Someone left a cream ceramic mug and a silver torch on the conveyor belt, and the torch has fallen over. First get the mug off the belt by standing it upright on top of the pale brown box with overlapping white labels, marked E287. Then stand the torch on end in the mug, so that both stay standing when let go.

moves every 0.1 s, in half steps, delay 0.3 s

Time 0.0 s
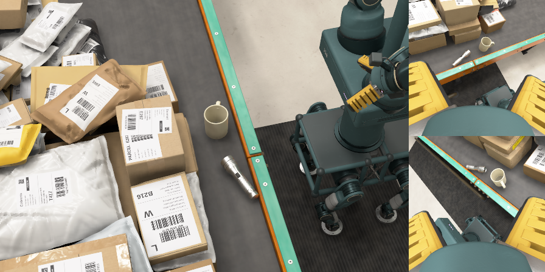C556 R522800600487567427416531543087e609763660 L581783477428561532534491594087e669763527

hold
L493508504
L484518512500500500494
L471534522
L459550532499498498495
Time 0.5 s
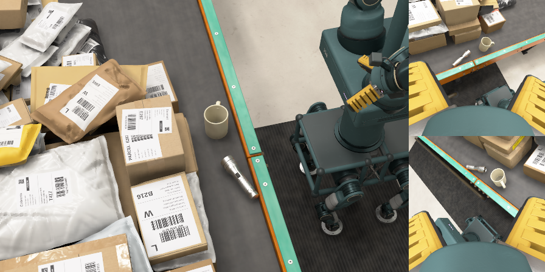C556 R522799600487567427415531543087e609763660 L581783477428561532534491594087e669763527

L447562539498498497500
L440570544498496497493
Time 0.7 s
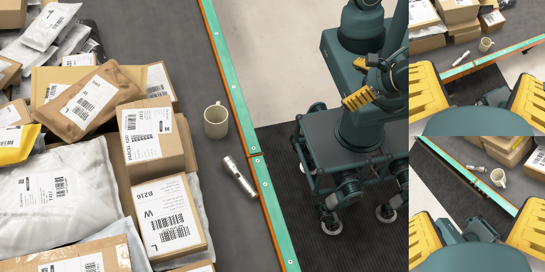C556 R522800600487567427415531543087e609763660 L578786479428561532534491594082e669763527

L436574546495496496500
L436576548495496496494
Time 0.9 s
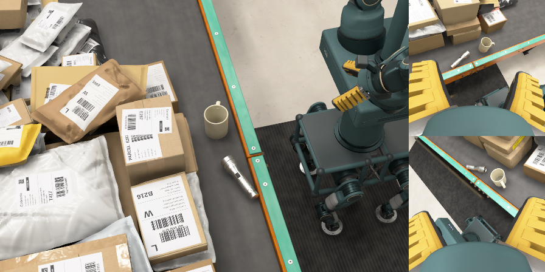C556 R522799601487567427415531543087e609763660 L573793483428562531533492594077e669763527

L434576549497496495500
L436576548497496495493
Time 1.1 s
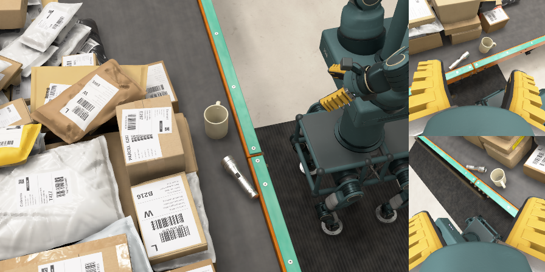C556 R522800600487567427416531543087e609763660 L566801488429564529532492594071e667762526

L436576548495496496500
L436578548495496496494
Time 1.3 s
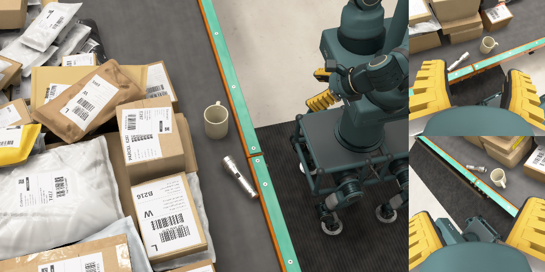C556 R522800601487567427415531543087e609763660 L559809493430565528531493595066e664762524

L437574547497496495500
L434578549497496495493
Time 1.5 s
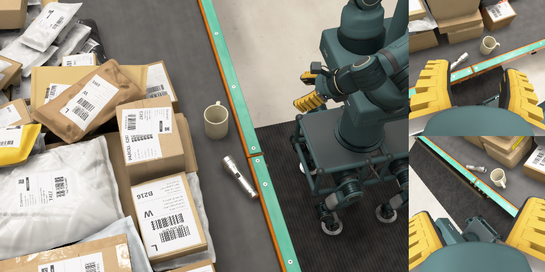C556 R522800600487567427416531543087e609763660 L554815497430567526530493595060e662762523

L436576548496496498500
L434576549496496498493
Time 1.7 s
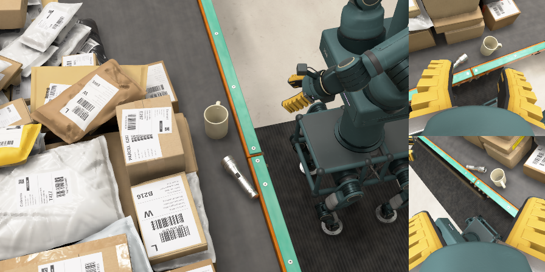C556 R522799601487567427416531543087e609763660 L548823502431568524528494596056e658762520

L435576547497496495500
L433578548497496495493
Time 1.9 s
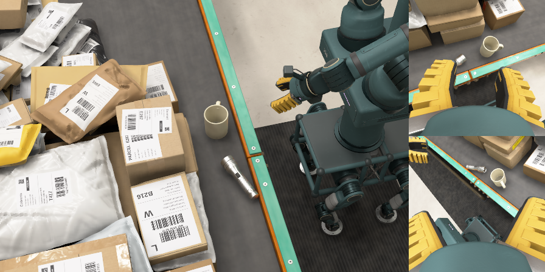C556 R522800600487567427416531543087e609763660 L541831507432570523527495596050e651762516

L435576544495496496500
L436578546495496496494
